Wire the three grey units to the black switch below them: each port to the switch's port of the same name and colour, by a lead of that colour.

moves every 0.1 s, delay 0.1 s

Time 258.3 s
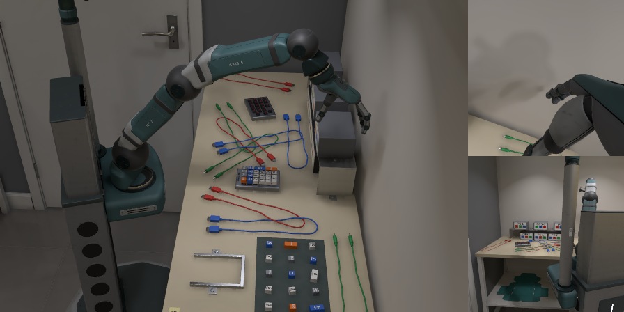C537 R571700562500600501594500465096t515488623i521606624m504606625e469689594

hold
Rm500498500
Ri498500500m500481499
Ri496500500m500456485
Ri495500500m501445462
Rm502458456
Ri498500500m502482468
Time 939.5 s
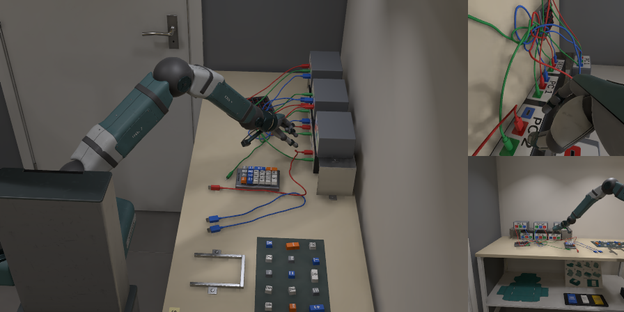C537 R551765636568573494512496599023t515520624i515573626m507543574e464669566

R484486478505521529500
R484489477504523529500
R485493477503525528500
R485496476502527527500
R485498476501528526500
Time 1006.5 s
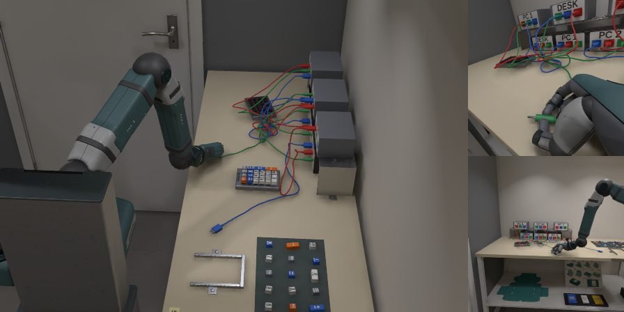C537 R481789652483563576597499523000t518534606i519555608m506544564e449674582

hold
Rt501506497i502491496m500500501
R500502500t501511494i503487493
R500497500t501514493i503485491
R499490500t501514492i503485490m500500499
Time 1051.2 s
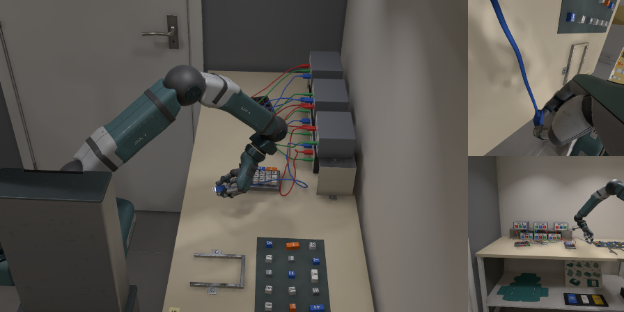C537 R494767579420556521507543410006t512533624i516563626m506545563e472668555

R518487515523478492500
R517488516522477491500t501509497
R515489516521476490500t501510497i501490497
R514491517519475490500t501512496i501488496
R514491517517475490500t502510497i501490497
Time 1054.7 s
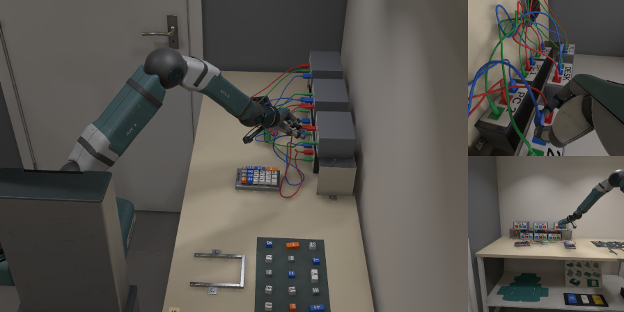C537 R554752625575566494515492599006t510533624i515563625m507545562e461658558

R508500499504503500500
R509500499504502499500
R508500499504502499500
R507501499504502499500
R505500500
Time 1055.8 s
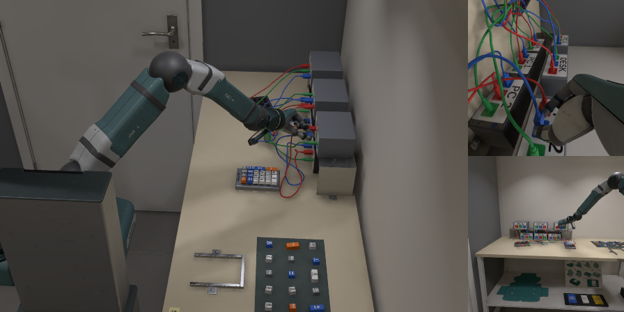C537 R560752624575565495519485597006t511533624i515563625m507545562e464661558

R503500500
R502500500
R503500500
R503500500
R503500500
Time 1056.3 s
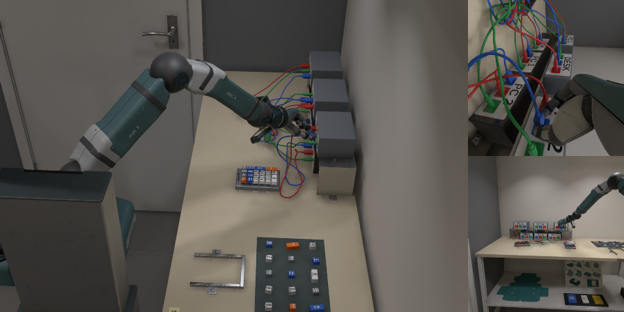C537 R561752624574567493519490598006t511533624i515563625m507545562e464662558

R503500500t502512496i502489497
Rt502514496i502488497
Rt501515495i502486496
Rt501517495i502484495
Rt502522492i503479492m500500501
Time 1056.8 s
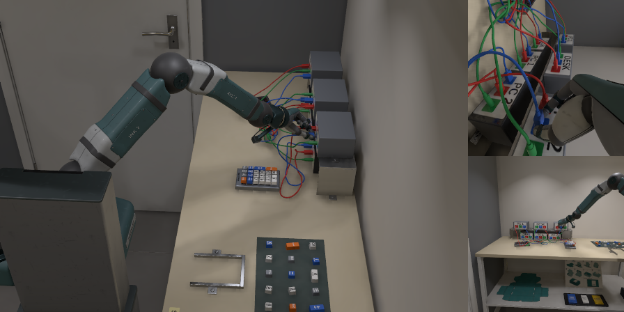C537 R562752624574566492519490598006t512533624i516563626m507545562e465662558

R502501499t505532485i505469485
R503501499500500500500t506535483i506466483
R504501499
R504501499
Ri506466482
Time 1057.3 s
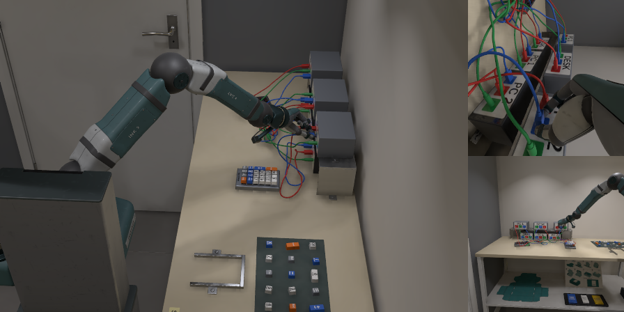C537 R562752624574566492519490598004t510535624i516562625m507545563e465662558

hold
hold
R505502499
R506502498
R506502498500501500500
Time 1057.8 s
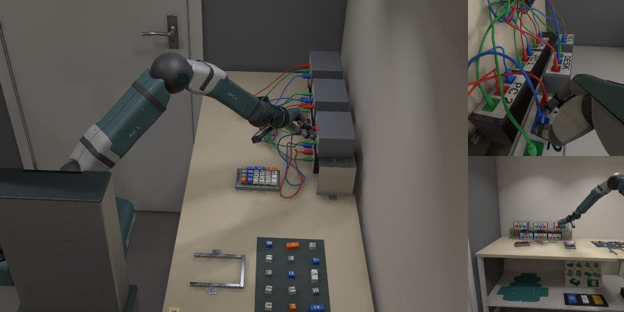C537 R562752624574566492519490598004t510535624i516562625m507545563e465662558

R507502498
hold
hold
R507503498
R508503498
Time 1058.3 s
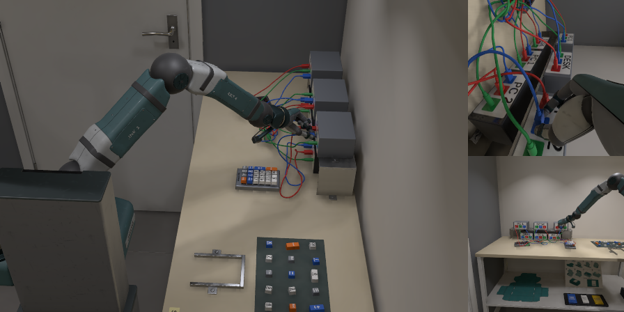C537 R562752624574566492519490598004t511535624i516562625m507545563e465662558

R509503498
R509503498t508534484i506466483
hold
hold
hold
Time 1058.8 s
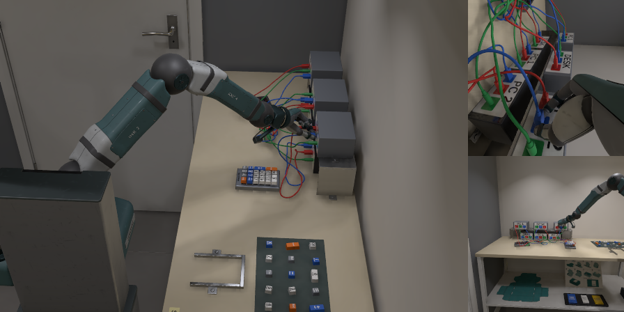C537 R563752624574566492520490598004t511535624i516562625m507545563e465663558

R507503497
R508503497
hold
R509503497
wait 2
R507502498
R505501498
R502500499
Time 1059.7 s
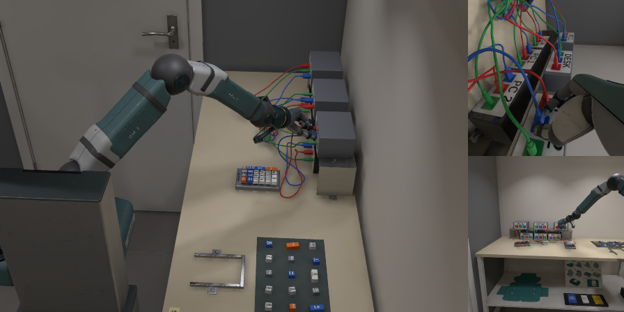C537 R563752624574566492520490598004t511534624i516562625m507545563e466663558

R501499500500500500500
R501499500
hold
R501499500
hold
Rt505527489i504473488
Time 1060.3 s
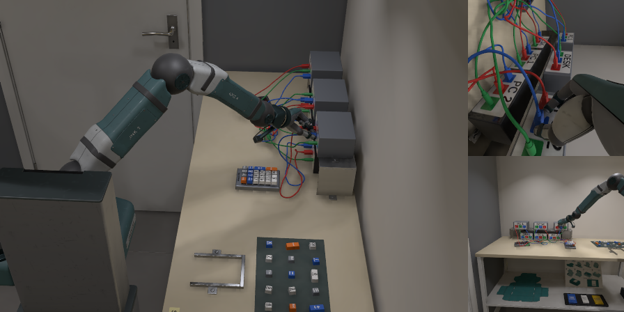C537 R563752624574567492520490598004t511534624i516562625m507545563e465662558

Rt502509497i501491497
R500500500t500499500i499501500
R500500500t500497500i499503500
R501500499t500496500i500505500
R501500499t502492500i500508500m500498503
Rt503493500i499508500m500500506
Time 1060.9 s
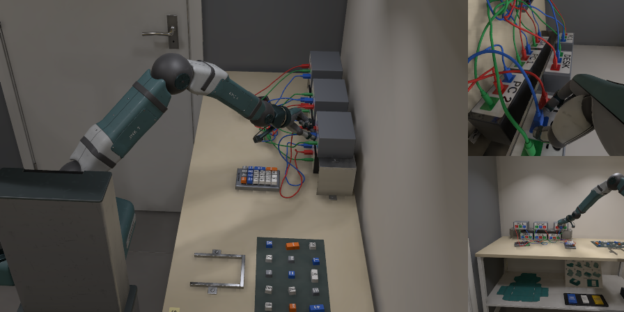C537 R563751624574566492519490598010t512530624i517565625m507545563e465662558

Rt502496500i498508500m500500506
Rt502499500m500500506
Ri498506500m500499505
Rm500499504
hold
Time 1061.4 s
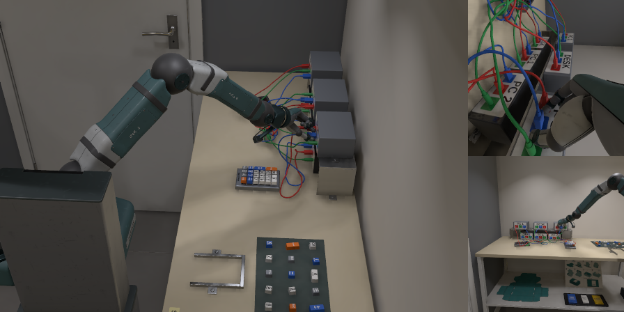C537 R563752624574566492519490598018t515525624i515571625m507544571e465662558

hold
Ri499504501m500500501
hold
R501499500i499502501
R498495500500500500500t500505499i500498500
R493488500500499500500t502515496i502487497m500500497
R486481500t502524493i503476493
R480476501500498500500i503479494m500500497
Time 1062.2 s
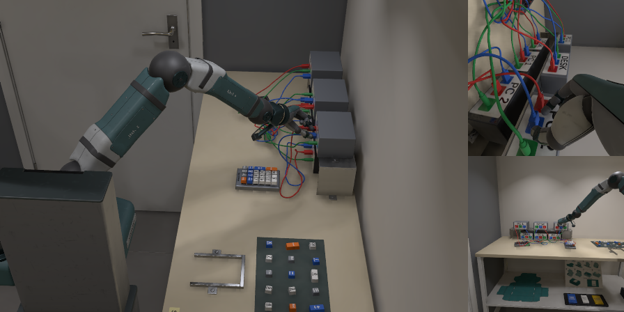C537 R561748624574566493519490598005t516533622i516564624m507543572e464660557

R480478501500498500500t499487503i499510503m500500502
R483482500500498500500
R490489500t499483504
Ri499505501
hold
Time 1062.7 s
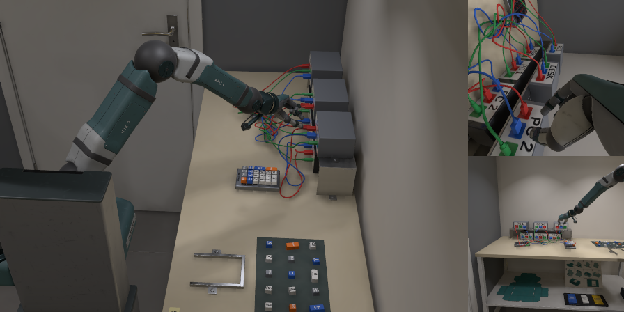C537 R553739624575566495516490598015t515526624i516569625m507543574e456652554

hold
R501506500
R502512500
R503516500
R504516500
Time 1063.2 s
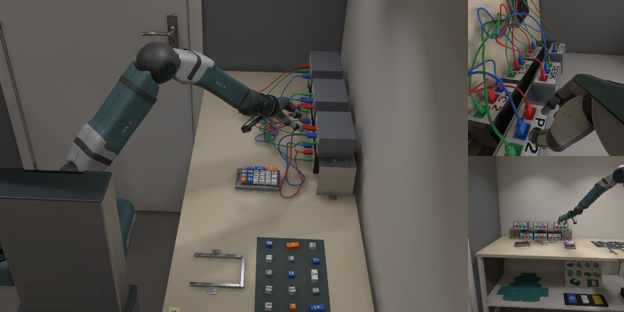C537 R554743624575566495516490598017t515524624i515569625m507543574e457653555

R503516500500500500500
R503516500
R503516500
R503514500500500500500
R501509500
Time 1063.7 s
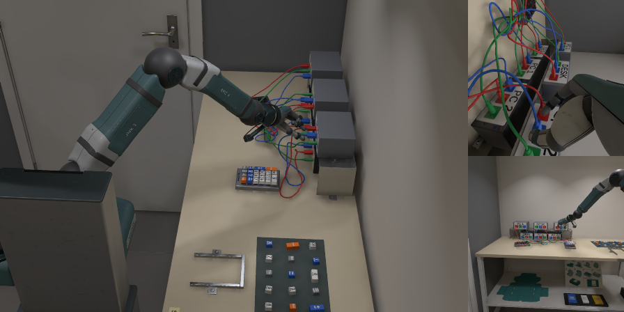C537 R555751624575566494517490598017t515524624i515569625m507543574e461658557

hold
hold
R500498501t500505500i500495500
R500496502
Rt500505500i500495500
Rt500504500i500495500
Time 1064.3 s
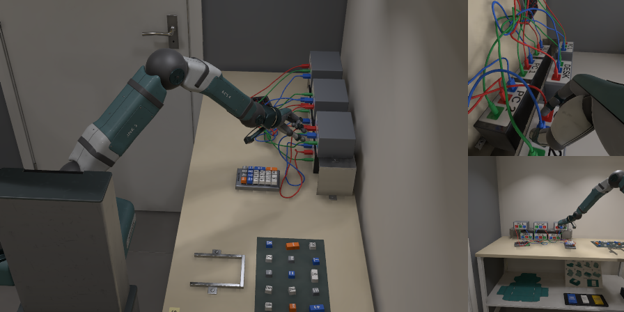C537 R556752625575566494516490598012t515527624i515566626m507543574e462659558

Rt499504500i500495500
R501500500t500503500i501494500
R504500499t500504500i501494500
R507501499500501500500t500504500
R508501499t500504500i500497500
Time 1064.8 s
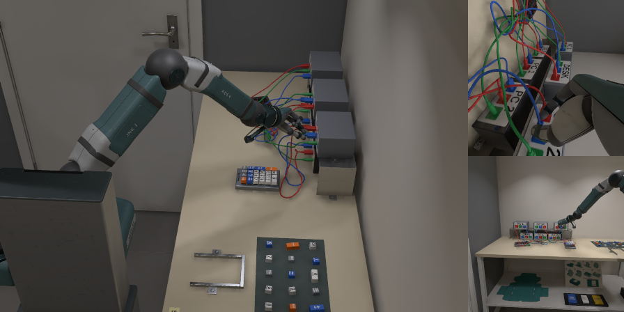C537 R556751625575566494517490598002t515533624i516557626m507543574e462659558

R508501498500501500500t500504500
R509501497t500505498i500494498
R509501497500501500500t501514494i502484493m500500498
R511501496t502523490i504477489m500500497
R513500495500502500500t503522492i504479491m500500497
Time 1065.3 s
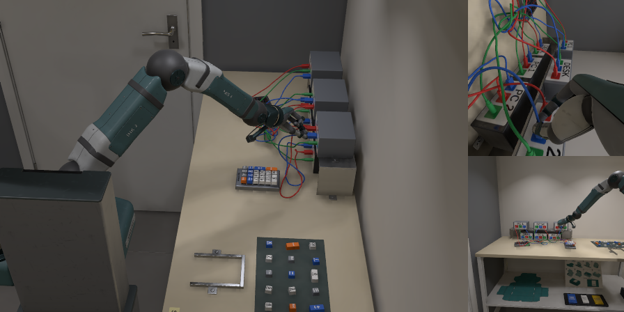C537 R557752625574567493517491598000t515535624i516554625m507543573e463660558

R515500494t504526489i505476488m500500497
R516501493m500500497
R518501493t503523491i503479490m500500497
R520501492501502499500t503520492i503481491m500500497
R520501492t502518494i502483493m500500497
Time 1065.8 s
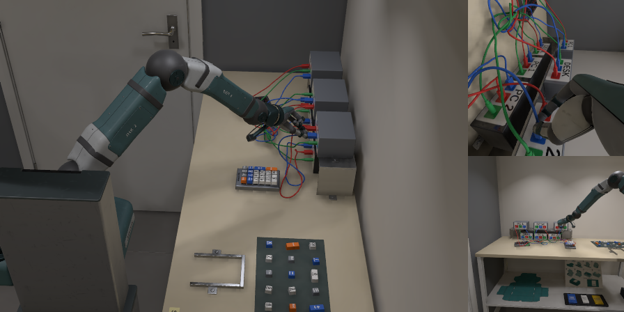C537 R558751625574567493518491598000t515536624i518553625m507544568e463660558

Rt502516495i501485494m500500497
Rt502515495i501487494m500500497
Rt502514496i501488495m500501498
R518501492t502512496i501490496
R511501495500501499500t501507498i499496498m500500502
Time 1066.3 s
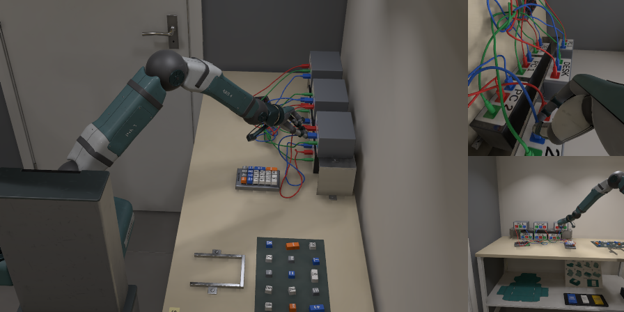C537 R558751625574567493518491598000t515536624i519552625m507544564e463660558

R503501499500499499500t500497500i497507500m500500506
R502501499t500490500i498515500
R503500499t500489500i497516500m499500506
R503499499t500491500i497517501m499499505
R500501501t500496500i498508500m500499504
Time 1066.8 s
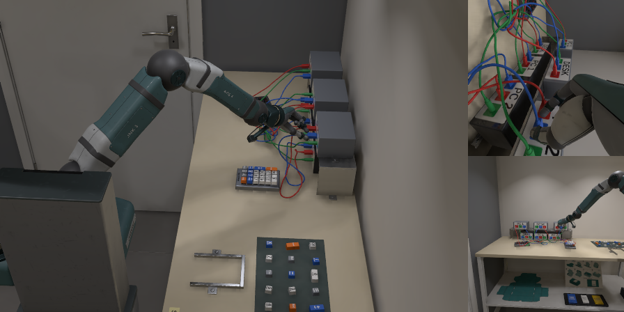C537 R558751625574566493517491598016t515526624i515568625m506544572e463660558

R498500502500500500500t500499500i500501500m500500502
Rm500500501
Ri500500501
R501500500i500500501
R500499499t500501500
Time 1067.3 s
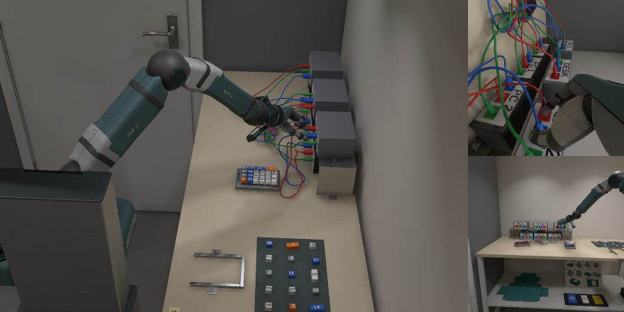C537 R557751626574567494517490598016t515524624i515568625m506543574e463660558

R496494499500500500500t500500501i500501500
R492487499500499500500
R484479500
R480475500500498500500
R481478500500498500500t500500499
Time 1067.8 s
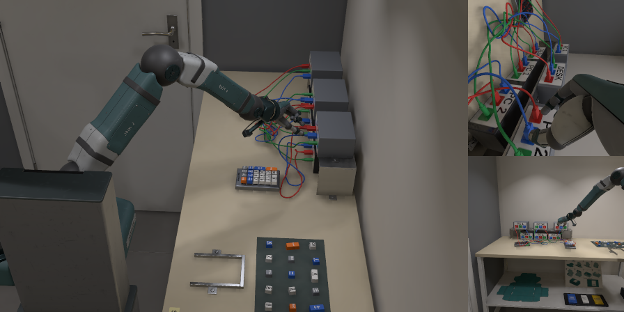C537 R553745626575566495515490598017t515524625i515569625m506543574e459656557

R485484500
R492491501
hold
R500500500500500500500
R500500500
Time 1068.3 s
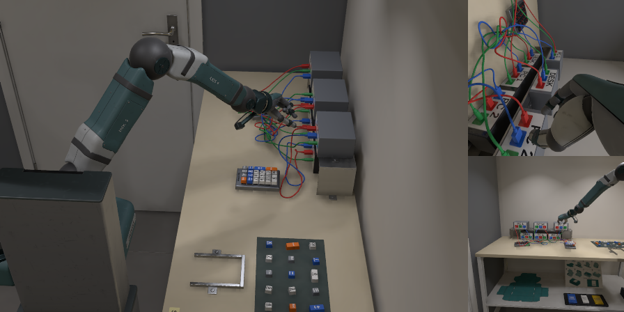C537 R548739626575566496513490599017t515524624i515569625m506543574e454650554

R498500499t500493500i500507500
R492498495
R483497489t500495500
R472494482500499500500
R463492476
R455490471499499500500
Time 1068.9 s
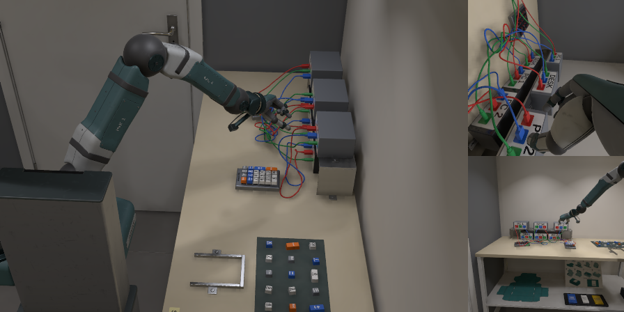C537 R539738621575566497513490599026t515518624i515576625m506543574e447644549

R450489467499498500500
R452490468
R457491472500499501500
R468494478500499501500
R477496484
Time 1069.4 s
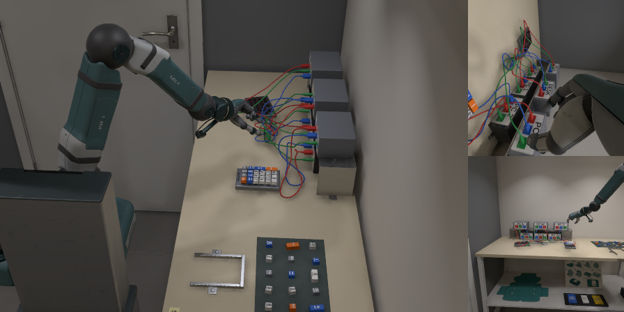C537 R518733607575566499510490599026t515518624i515576625m506543574e433634538

R488498491
hold
hold
hold
R505501508499499500500t501505500i500495500
